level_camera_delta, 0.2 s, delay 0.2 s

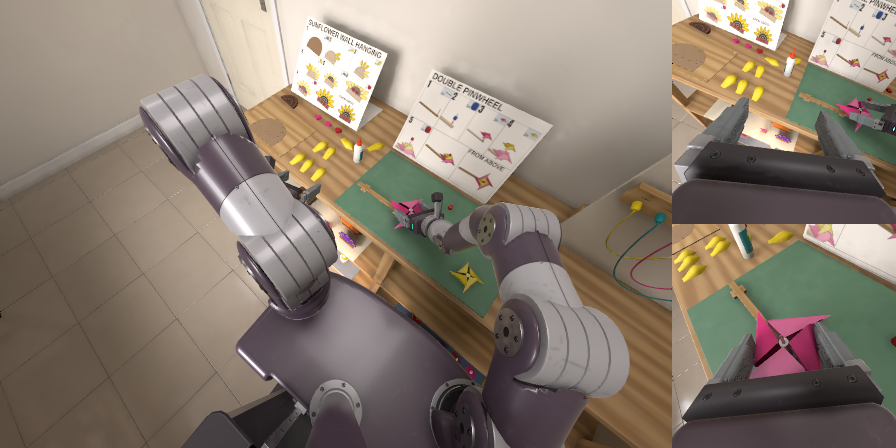R 251 740 459, -23 59 78, 96 0 28, 82. L -98 574 447, 43 50 75, 88 -4 -47, 94. Base. Camera 796, 0 88 48, 100 0 0

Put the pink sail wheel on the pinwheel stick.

R500507500501500500512 L500500500500500500500 B500500500
